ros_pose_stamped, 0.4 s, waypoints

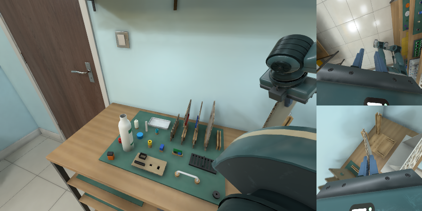R 132 -598 352, -13 -65 -75, -98 20 0, 5. L 308 350 333, 0 0 -100, 0 -100 0, 31. Base. Head -39 33. Camera 98 -56 576, 65 -53 -54, -63 -78 0
right_pose: {position: {x: 0.1324, y: -0.5980, z: 0.3516}, orientation: {x: 0.592, y: -0.724, z: 0.223, w: 0.275}}
right_gripper: {position: 0.0049}
left_pose: {position: {x: 0.3076, y: 0.3503, z: 0.3331}, orientation: {x: -1.000, y: 0.000, z: 0.000, w: 0.002}}
left_gripper: {position: 0.0306}
base: {forward: 0.0000, left: 0.0000, turn_left: 0.000}
head: {pan: -0.681, tilt: 0.576}

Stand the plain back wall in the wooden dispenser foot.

right_pose: {position: {x: 0.0845, y: -0.7029, z: 0.3891}, orientation: {x: 0.415, y: -0.837, z: 0.155, w: 0.322}}
right_gripper: {position: 0.0053}
left_pose: {position: {x: 0.3080, y: 0.3502, z: 0.3330}, orientation: {x: -1.000, y: 0.000, z: 0.000, w: 0.002}}
base: {forward: 0.0001, left: -0.0001, turn_left: 0.000}
head: {pan: -0.680, tilt: 0.575}
